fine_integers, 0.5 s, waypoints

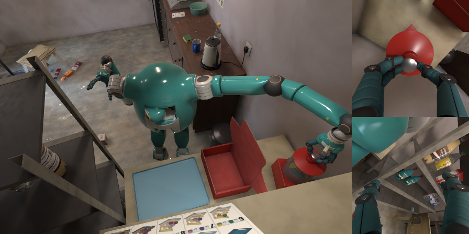R 2 -374 301, 97 5 -23, 22 -47 86, 126, tips 0 -75 146, 12 74 147, -12 74 147. L 355 712 310, 1 0 -100, -70 -72 -1, 25, tips 0 20 145, 12 -22 147, -12 -21 146. Base. Camera 764 181 1132, -58 -9 -81, -8 100 -6
165,-37405,30129,17544,11029,14336,12610,0,-7492,14557,1151,7368,14672,-1152,7367,14672,35468,71248,31016,-29068,11777,-211,2503,0,2043,14486,1152,-2206,14658,-1151,-2135,14644,0,0,0

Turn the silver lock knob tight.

127,-37451,30111,17545,11025,14340,12610,0,-7487,14559,1151,7360,14675,-1152,7360,14675,35433,71100,31056,-30392,7632,-209,3163,0,2419,14518,1151,-2634,14687,-1151,-2501,14672,1,0,0
